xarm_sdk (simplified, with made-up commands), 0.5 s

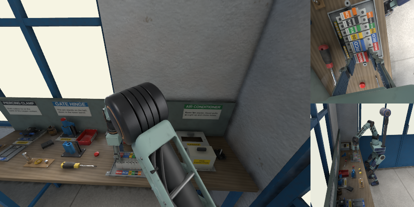R 449 329 942, 0 0 -100, -100 5 0, 45. Base. Camera 12 134 1504, 88 -2 -47, -2 -100 0
arm.set_servo_cartesian([449.5, 328.8, 941.9, -179.9, 0.0, -93.1])
arm.set_gripper_position(275)
base.move(0.0, 0.0, 0.0)

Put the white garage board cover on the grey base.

arm.set_servo_cartesian([449.5, 328.8, 944.7, -180.0, 0.0, -93.1])
arm.set_gripper_position(327)
base.move(-0.1, -0.1, 0.0)
